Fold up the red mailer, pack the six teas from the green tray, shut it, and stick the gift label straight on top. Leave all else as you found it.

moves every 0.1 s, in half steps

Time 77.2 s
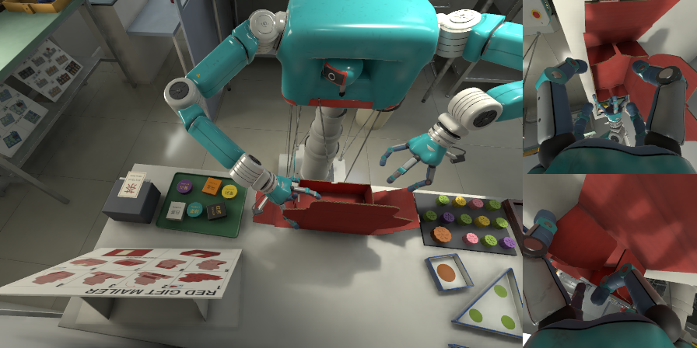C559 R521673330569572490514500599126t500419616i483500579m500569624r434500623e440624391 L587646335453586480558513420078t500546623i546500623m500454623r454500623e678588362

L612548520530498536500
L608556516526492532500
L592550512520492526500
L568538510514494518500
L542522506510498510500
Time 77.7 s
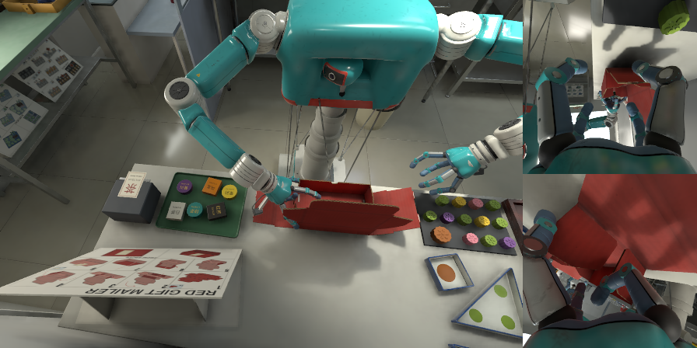C559 R521674330569572490514500599126t500419616i483500579m500569624r434500623e440624391 L611658339434575493556542428078t500546623i546500623m500454623r454500623e701597384

L516508502504500504500
hold
L500498502500500500500
hold
hold
L502510502500496500500
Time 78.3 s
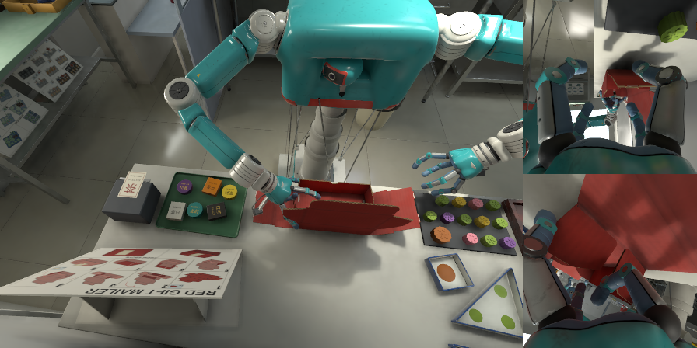C559 R521674330569572490514500599126t500419616i483500579m500569624r434500623e440624391 L612659339433574494555543429078t500546623i546500623m500454623r454500623e702598386

L506524502500494500500
L506534504500492502500
L502538504500492502500
L490534504500496504500
L480522502
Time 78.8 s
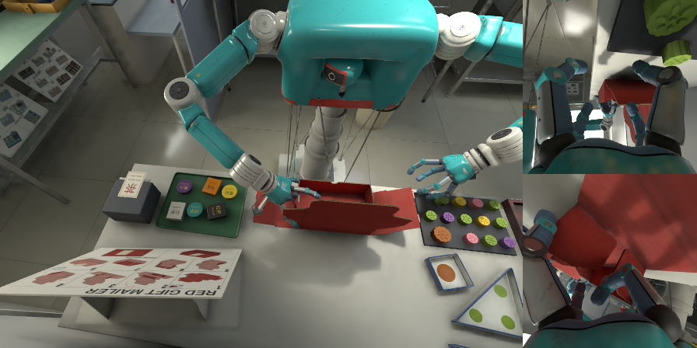C559 R521674330569572490514500599126t500419616i483500579m500569624r434500623e440624391 L612668339432573490558545432078t500546623i546500623m500454623r454500623e702602385

L474506502498504506500
L472492502498508506500
L472484498500516506500
L470480494500526508500
L466480488500532508500
